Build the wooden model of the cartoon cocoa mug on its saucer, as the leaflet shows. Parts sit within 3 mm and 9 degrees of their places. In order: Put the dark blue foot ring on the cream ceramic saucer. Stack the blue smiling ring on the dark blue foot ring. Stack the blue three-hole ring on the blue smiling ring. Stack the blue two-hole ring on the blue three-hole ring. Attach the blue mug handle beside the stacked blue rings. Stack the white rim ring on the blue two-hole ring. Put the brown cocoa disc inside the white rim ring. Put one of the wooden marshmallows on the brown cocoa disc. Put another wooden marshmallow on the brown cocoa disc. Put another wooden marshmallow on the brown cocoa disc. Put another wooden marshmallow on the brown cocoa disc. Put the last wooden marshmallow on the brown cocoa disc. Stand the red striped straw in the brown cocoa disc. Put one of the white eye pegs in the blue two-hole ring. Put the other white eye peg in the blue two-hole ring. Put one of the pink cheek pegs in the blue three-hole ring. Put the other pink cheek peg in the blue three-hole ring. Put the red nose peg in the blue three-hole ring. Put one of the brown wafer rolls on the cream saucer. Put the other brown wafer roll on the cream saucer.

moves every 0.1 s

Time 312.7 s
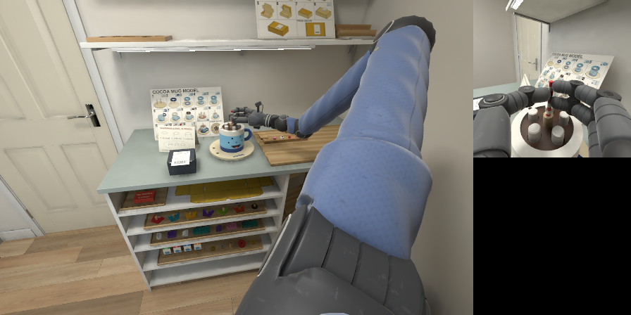C532 R496591496410501544544501590001t500486659i515509660m485509660e601509390 E440532

R499498497
R499498495
hold
hold
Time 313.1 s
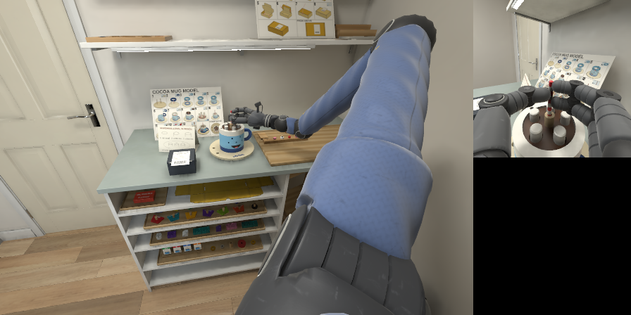C532 R495591496410501544544501590001t500486659i515509660m485509660e600508390 E440532

hold
Rt500502499i500499499m500498499
Rt500501500i500499500m500500501
Rt500498500i500502500m500502500
Rt500497500i500503500m500503500
Rt500495500i500505500m500505500
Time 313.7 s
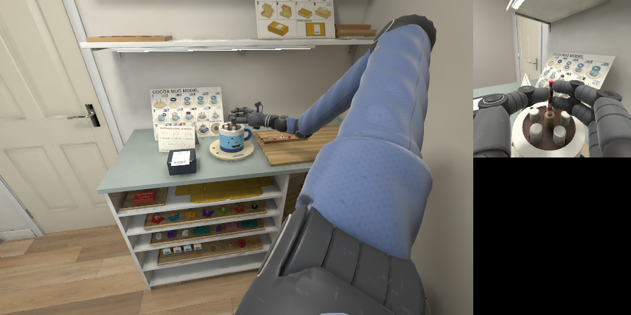C532 R495591495410501544544501590003t500485659i515510660m485510660e600508390 E440532

Rt500494500i500509500m500509500
Rt500496500
Rm500505500
hold
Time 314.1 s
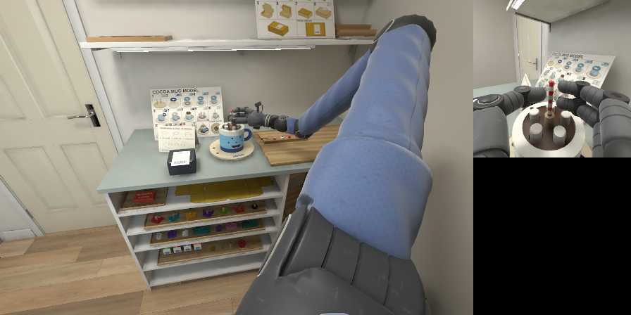C532 R495591496410501544544501590016t500479659i515518660m485518660e600508390 E440532

hold
R506498496
R514498491
R520497488
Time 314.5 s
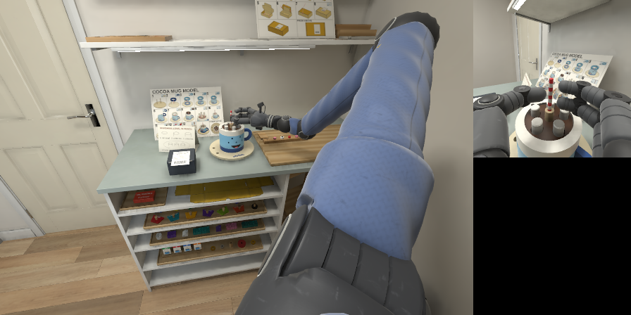C532 R498591494410501544544501590017t500479659i515519660m485519660e601507389 E440532

R520497488
R515498491
R507499495
hold
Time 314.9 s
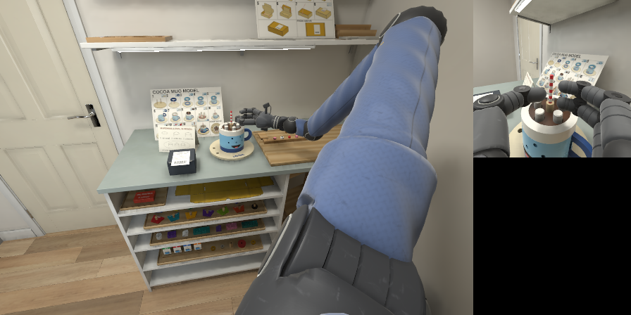C532 R504591491410501544544501590017t500479659i515519660m485519660e602504388 E440532

hold
R505497500494501501500t500497500i500503500m500504500
R510497502487501502500
R516496504477501504500i500503500m500503500
